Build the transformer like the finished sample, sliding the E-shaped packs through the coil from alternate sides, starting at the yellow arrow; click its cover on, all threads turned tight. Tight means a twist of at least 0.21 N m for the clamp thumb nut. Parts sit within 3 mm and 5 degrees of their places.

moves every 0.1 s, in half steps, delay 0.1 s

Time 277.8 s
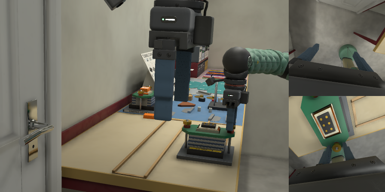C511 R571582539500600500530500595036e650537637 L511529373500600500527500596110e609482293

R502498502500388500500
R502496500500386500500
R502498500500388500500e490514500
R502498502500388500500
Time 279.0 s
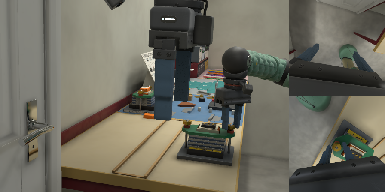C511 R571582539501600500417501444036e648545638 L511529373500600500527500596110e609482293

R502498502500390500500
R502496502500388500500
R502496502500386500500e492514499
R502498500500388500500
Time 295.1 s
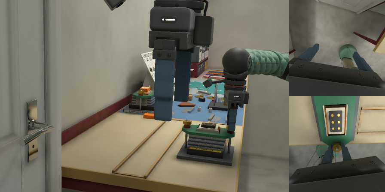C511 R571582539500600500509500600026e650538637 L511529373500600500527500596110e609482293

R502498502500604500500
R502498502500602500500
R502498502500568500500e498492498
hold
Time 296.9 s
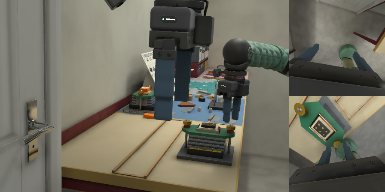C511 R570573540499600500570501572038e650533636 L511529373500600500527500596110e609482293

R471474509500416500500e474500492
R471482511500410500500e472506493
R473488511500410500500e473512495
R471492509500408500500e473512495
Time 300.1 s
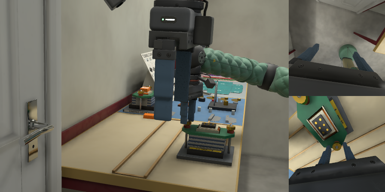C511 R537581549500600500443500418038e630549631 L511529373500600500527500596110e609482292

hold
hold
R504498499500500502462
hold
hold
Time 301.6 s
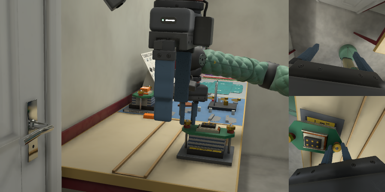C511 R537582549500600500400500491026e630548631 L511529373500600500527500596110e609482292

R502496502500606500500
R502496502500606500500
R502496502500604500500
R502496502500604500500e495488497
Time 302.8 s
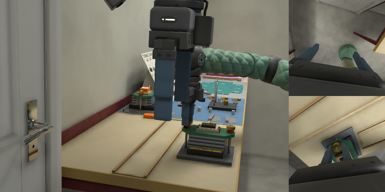C511 R537582549501600500557499582027e632542631 L511529373500600500527500596110e609482292

R504496499500606500500
R502496502500608500500e497486496
R502496502500598500500
R502496502500562500500
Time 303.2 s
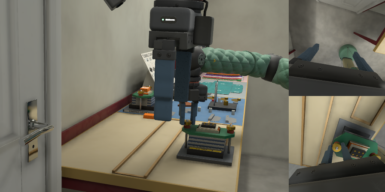C511 R537582549501600500596500528027e632539631 L511529373500600500527500596110e609482292

R502496500500526500500
hold
R502496500500502500500
hold
R502496502500502500512
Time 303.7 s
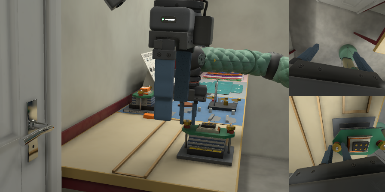C511 R537582549500600500600500491026e633538631 L511529373500600500527500596110e609482293

hold
hold
hold
hold
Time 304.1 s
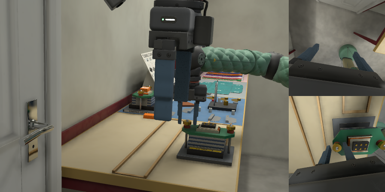C511 R537582549500600500600500491038e633538631 L511529373500600500527500596110e609482292

hold
R502484500
R502470502500498500500
R500454512500494500500
R497448527500490500500
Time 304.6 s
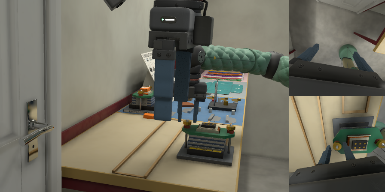C511 R537579549500600500600499491038e633537631 L511529373500600500527500596110e609482292

R489456555500480500500
R484470582500470500500
R475484606500460500500e520512511
R472494620500454500505e520514511
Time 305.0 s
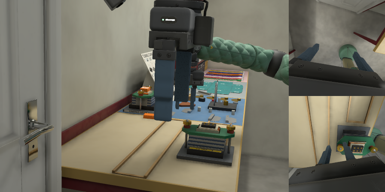C511 R534570559501600500600499505038e636536632 L511529373500600500527500596110e609482293

R471504627500452502500e520518511
R471510627500450502500e514518508
R471512625500452502500
R470514623502452502500
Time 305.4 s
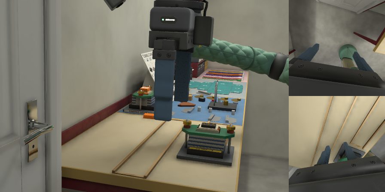C511 R527571586501600499592500540043e641539635 L511529373500600500527500596110e609482292

R470518623502452500500
R471520625502450500507
R471522625502450502500
R471524625500452502500e479510494
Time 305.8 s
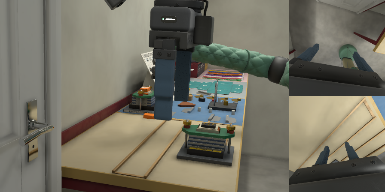C511 R520575612501600500572499569050e642543635 L511529373500600500527500596110e609482292

R470526623500452502500e466504490
R470528619502454502500
R471532615502454502500
R474536600502460502500
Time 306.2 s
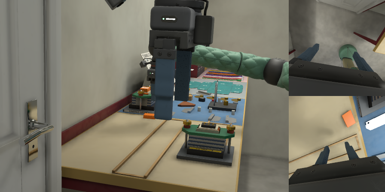C511 R513581639501600499543500590050e638544634 L511529373500600500527500596110e609482292

R481540576502470502500
R486542551502478502500
R493538528
R497530509502496500500
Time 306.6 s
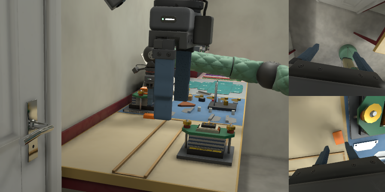C511 R508590656501600500521500598050e632548632 L511529373500600500527500596110e609482292

R500516500
hold
R502496498500500502500
hold
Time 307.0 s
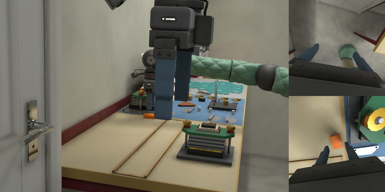C511 R508595657501600500519500598050e632550632 L511529373500600500527500596110e609482292

hold
hold
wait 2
R501496496
hold
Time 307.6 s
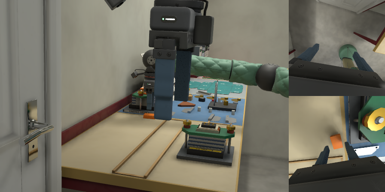C511 R507595657500600500519500598050e632550632 L511529373500600500527500596110e609482292

hold
R502496498
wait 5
R502508500500498500500
R502522500
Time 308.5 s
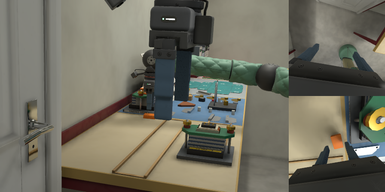C511 R507595657500600500519500598050e632550632 L511529373500600500527500596110e609482292

R502532502
R502532500500498500500
R502528500
R502520498
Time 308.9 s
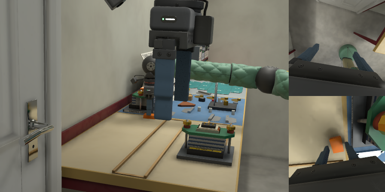C511 R507602657500600500517500598050e632552633 L511529373500600500527500596110e609482292

R502510498
R502502498
hold
R502496500500500500460
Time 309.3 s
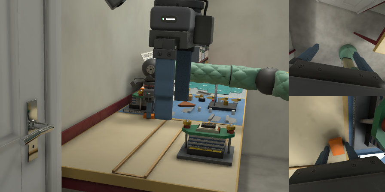C511 R507605657500600500517500598050e632554633 L511529373500600500527500596110e609482292

R502496500500500500460
R502496498500500500460
R502496498500500500462
hold
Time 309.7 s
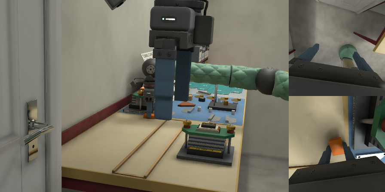C511 R507605657501600500517500598037e632554633 L511529373500600500527500596110e609482292

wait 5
R502484498
R504468497
R505446491
R509434480
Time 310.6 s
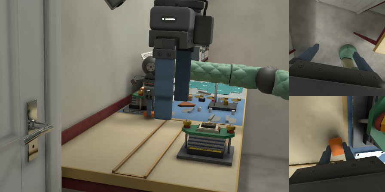C511 R508601657501600500517500598037e632553633 L511529373500600500527500596110e609482292

R519432454500502500500e510476500
R530438428e523478506
R539444408500502500500e528482509
R543450393
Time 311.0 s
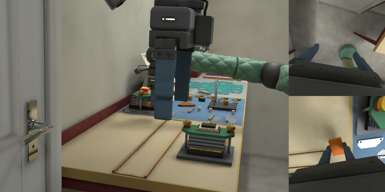C511 R512588646500600501518499598037e637548634 L511529373500600500527500596110e609482292

R545458385498502500500
R546464380498504498500
R549466382
R547468382
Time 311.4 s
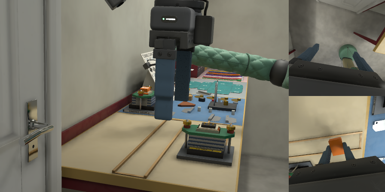C511 R522579622500600501520499598037e645545637 L511529373500600500527500596110e609482292

R546472380498502500500e508488501
R547474382498504500500
R548474380
R547478382500502498500
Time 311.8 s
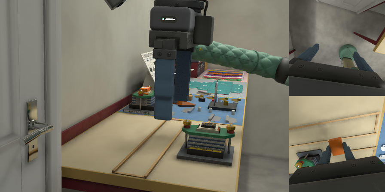C511 R531574601500600500522500598037e650543638 L511529373500600500527500596110e609482292

R548480378500502498500
R546480380498504498500e478484492
R548482378e474484490
R548484378498502500500e467484487
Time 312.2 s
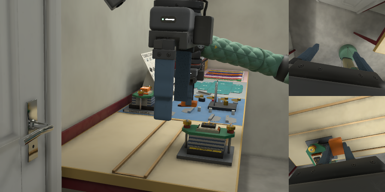C511 R542570573500600500524500597037e649541637 L511529373500600500527500596110e609482293

R544492389500502500500e465488488
R541498398e463486486
R533510419498502498500
R525520443
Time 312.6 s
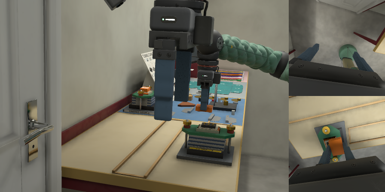C511 R552569550500600501525499597037e643537635 L511529373500600500527500596110e609482293

R515528467
R508526486
R504516497
hold
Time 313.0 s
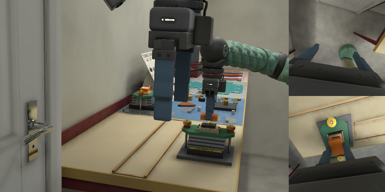C511 R554575544501600500526500597037e640538634 L511529373500600500527500596110e609482293

hold
hold
R502498500
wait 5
R505498503
hold
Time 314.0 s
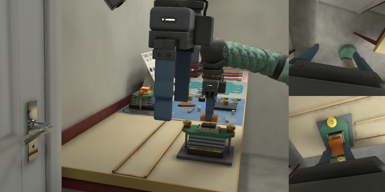C511 R554575544501600500526500597037e640538634 L511529373500600500527500596110e609482292

hold
R502498502
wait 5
R502502500
R502506500500502502500
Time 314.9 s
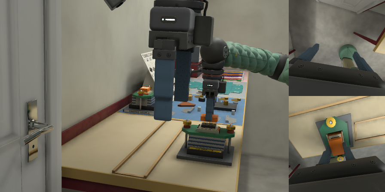C511 R554575544501600500526500597037e641539634 L511529373500600500527500596110e609482293

R502510500
R502510500
R502510500
R502508500
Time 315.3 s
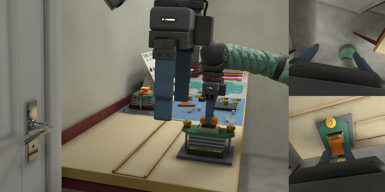C511 R554577544500600500527500596037e641540635 L511529373500600500527500596110e609482292

R504510499
R504508501
R502504502
hold
